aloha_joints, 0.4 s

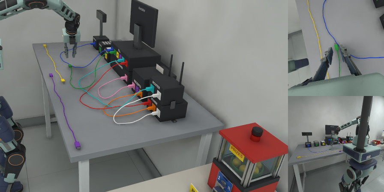R joints 50 63 71 116 -53 42 -44, 470 140 942, 2 44 -90, 100 -2 1, 28. Torso joints 419. Base. Camera 163 -1550 1547, 40 80 -46, 91 -41 8
[0.869, 1.108, 1.239, 2.021, -0.921, 0.728, -0.768, 0.20, 0.419, 0.000, 0.000, 0.000]

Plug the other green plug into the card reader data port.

[0.847, 1.120, 1.209, 2.020, -0.940, 0.702, -0.758, 0.20, 0.419, 0.000, 0.000, 0.000]
